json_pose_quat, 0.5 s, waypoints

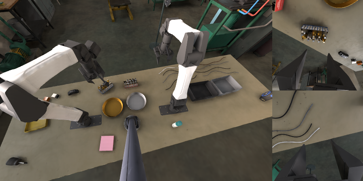R 397 -295 115, -2 2 -100, -1 100 2, 75. L 284 184 138, 29 17 -94, -52 86 0, 61. Camera -95 -10 627, 48 -7 -88, -15 -99 0
{"right": {"position": [0.397, -0.295, 0.115], "rotation": [0.012, 0.007, -1.000, -0.008], "gripper": 0.075}, "left": {"position": [0.284, 0.184, 0.138], "rotation": [0.163, -0.264, 0.950, 0.043], "gripper": 0.061}}

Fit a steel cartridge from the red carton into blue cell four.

{"left": {"position": [0.272, 0.178, 0.158], "rotation": [0.164, -0.262, 0.950, 0.047], "gripper": 0.075}}
